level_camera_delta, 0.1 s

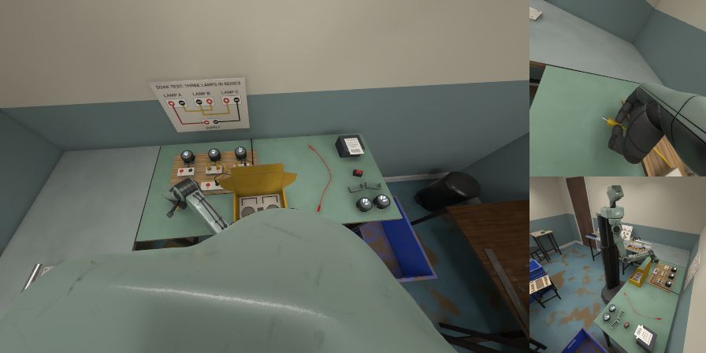R -422 823 319, -5 100 -8, -86 -1 51, 0, tips 22 42 128, 25 65 131, 8 53 77, -14 51 69. Base. Camera 850, 0 86 50, 100 0 0

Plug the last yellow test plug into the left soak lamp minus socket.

R500490524519500490501t500507497i501492495m500500499r500500499 B500500500
